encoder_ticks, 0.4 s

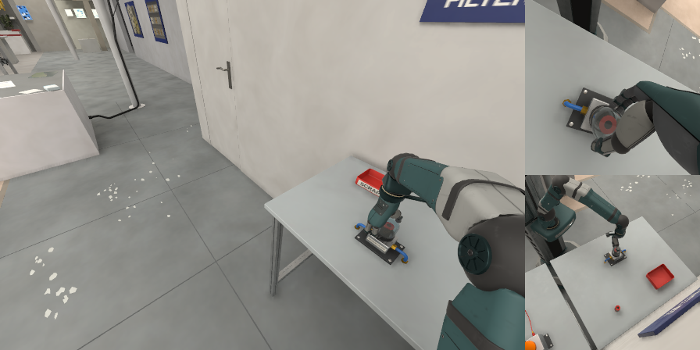R joints -12 26 88 66 -126, 586 71 90, 44 -41 -80, -58 54 -60, 64, tips 17 7 124, 21 86 125, 3 85 125. Torso joints 511. Base. Camera 15 215 626, 69 39 -61, 49 -87 0
1916,2342,3048,2800,619,64,17,7,124,21,86,125,3,85,125,511,0,0,2048

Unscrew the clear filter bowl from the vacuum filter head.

1939,2300,3112,2780,112,49,15,20,124,21,80,125,4,82,125,510,0,0,2048
